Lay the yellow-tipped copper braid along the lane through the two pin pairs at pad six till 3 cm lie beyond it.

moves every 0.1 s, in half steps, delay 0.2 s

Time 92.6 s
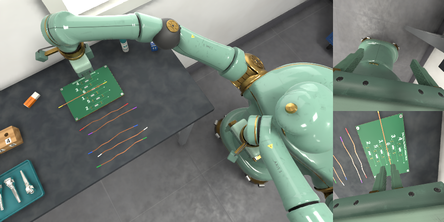C571 R427667338493600496447500585012e495642359 L557697285502600502448499585110e576622217

hold
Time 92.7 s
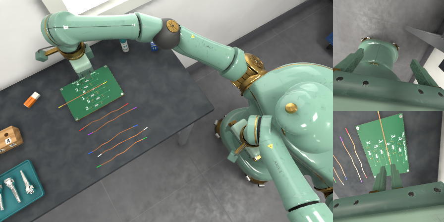C571 R427667338493600496447500585012e495642359 L557697285502600502448499585110e576622217

done
